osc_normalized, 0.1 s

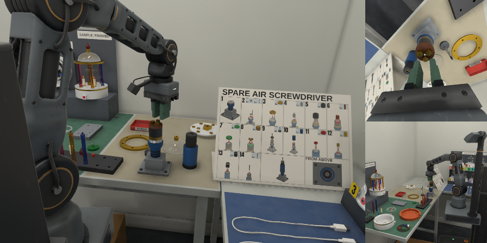R 390 -217 189, 0 0 -100, 58 81 0, 19. Base. Camera -341 -247 447, 93 -5 -36, -4 -100 5

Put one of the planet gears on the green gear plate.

[-0.001, 0.000, -0.022, 0.000, 0.000, 0.000, 0.60, 0.000, 0.000, 0.000]
